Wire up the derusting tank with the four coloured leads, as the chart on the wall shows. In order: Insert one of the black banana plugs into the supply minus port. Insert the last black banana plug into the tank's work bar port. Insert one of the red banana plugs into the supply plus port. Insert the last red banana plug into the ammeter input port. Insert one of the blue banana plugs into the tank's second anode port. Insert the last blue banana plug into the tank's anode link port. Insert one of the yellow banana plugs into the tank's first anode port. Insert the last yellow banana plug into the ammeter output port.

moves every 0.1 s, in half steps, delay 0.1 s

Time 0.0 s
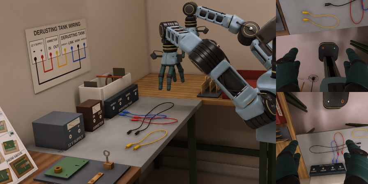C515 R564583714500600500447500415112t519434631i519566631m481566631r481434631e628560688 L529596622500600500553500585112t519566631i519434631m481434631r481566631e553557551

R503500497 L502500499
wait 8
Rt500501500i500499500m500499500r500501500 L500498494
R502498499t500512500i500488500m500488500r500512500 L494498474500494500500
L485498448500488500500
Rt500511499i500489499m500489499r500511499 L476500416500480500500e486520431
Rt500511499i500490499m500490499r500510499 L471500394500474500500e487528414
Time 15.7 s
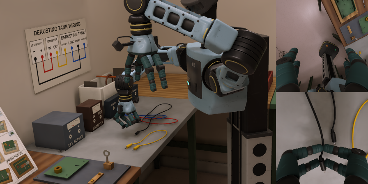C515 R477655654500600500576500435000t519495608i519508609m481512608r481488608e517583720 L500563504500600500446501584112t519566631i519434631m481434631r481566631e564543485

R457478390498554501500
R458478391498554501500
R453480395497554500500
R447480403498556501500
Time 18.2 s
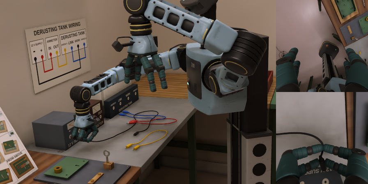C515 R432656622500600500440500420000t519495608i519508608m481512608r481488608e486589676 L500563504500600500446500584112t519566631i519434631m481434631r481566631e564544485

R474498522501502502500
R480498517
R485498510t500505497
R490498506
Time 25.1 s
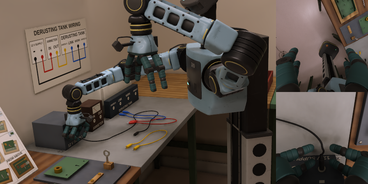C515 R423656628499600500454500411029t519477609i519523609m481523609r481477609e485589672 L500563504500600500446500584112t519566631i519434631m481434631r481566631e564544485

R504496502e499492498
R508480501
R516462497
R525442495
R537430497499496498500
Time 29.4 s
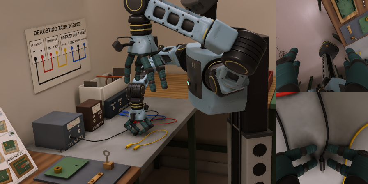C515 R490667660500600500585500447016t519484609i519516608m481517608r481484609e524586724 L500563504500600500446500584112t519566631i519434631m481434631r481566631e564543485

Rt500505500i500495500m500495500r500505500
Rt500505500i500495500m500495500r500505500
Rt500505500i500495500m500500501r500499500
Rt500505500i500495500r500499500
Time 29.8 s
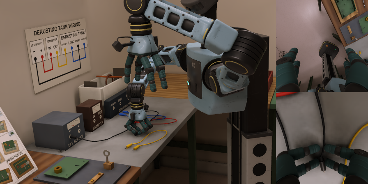C515 R490667660500600500585500447006t519490609i519512609m481513609r481487609e524586724 L500563504500600500446500584112t519566631i519434631m481434631r481566631e564543485

Rt500505500i500495500m500501500
Rt500505500i500495500
Rt500505500i500498500
Rt500501499i500498499m500498499r500502499
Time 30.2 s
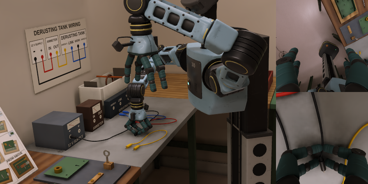C515 R490666660500600500585500447000t519494609i519509609m481513609r481486609e524586724 L500563504500600500446500584112t519566631i519434631m481434631r481566631e564543485

Rt500502498i500495497m500494498r500505498
Rt500504496i500492495m500492496r500507496
Rt500504497
hold
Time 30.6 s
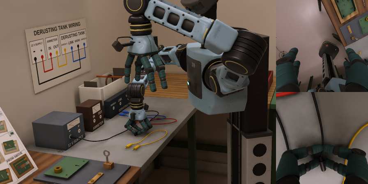C515 R490667660500600500585500447000t519495609i519509609m481512608r481487608e524586724 L500563504500600500446500584112t519566631i519434631m481434631r481566631e564543485

hold
R501486502
R500466503500502500500
R496444508500506500500
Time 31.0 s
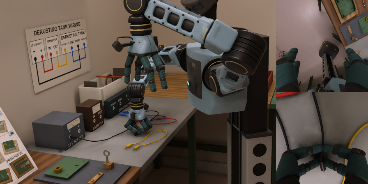C515 R490665660500600500585500447000t519495609i519508609m481511608r481487608e524586724 L500563504500600500446500584112t519566631i519434631m481434631r481566631e564543485

R492432522500516500500
R484432543500538500500
R473440564500562500500
R466450581500578500500
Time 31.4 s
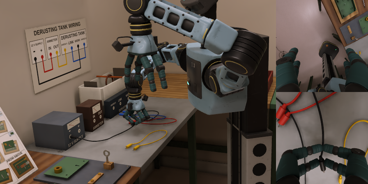C515 R487653666500600500572500431000t519495609i519508609m481511608r481487608e531581727 L500563504500600500446500584112t519566631i519434631m481434631r481566631e564543485

R466458589500582500500
R474464593500584500500
R479468593500584500500
R488474597500584500500
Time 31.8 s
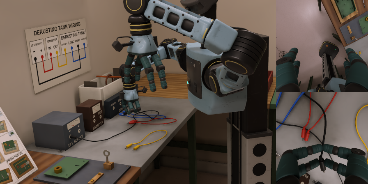C515 R482647680500600500534500406000t519495609i519508609m481511608r481487608e538578729 L500563504500600500446500584112t519566631i519434631m481434631r481566631e564543485

R495480599502584499500e549496506 Le500500500
R502484598502584499500
R509488600500580500500
R517494604500566500500
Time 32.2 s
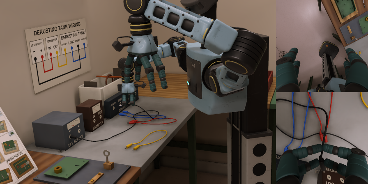C515 R481643698500600500483500401000t519495609i519508609m481511608r481487608e548576730 L500563504500600500446500584112t519566631i519434631m481434631r481566631e564543485

R525496610501552502500
R533500613503540500500
R540504613503534500500e553496495
R546508607502526499500e552498493
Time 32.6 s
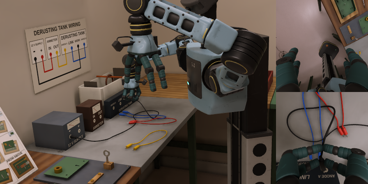C515 R486643720500600499450500413000t519495609i519508609m481511608r481487608e561574730 L500563504500600500446500584112t519566631i519434631m481434631r481566631e564543485

R551510604502520499500e550498491
R555514600
R557518598
R553524597
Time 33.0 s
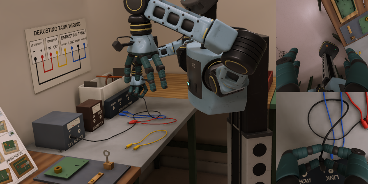C515 R493645736501600499443500418000t519495609i519508609m481511608r481487608e567574729 L500563504500600500446500584112t519566631i519434631m481434631r481566631e564543485

R545530593501500502500
R521536574
R498538554
R482536531
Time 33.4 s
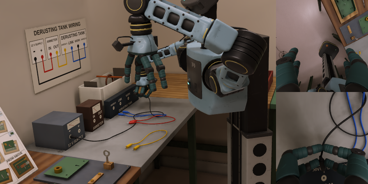C515 R499652753500600499443499418000t519495609i519508609m481511608r481487608e568574728 L500562505500600500446500584112t519566631i519434631m481434631r481566631e564543485

R479528518
R485518507
hold
hold
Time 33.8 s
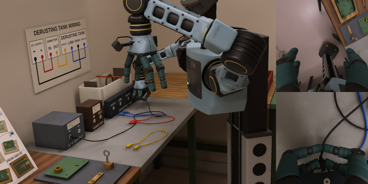C515 R496656755500600499443500418000t519495609i519508609m481511608r481487608e564575729 L499563505500600500446500584112t519566631i519434631m481434631r481566631e564543485

R502498499
hold
hold
hold
R490496503t500505497i500492495m500493496r500508496
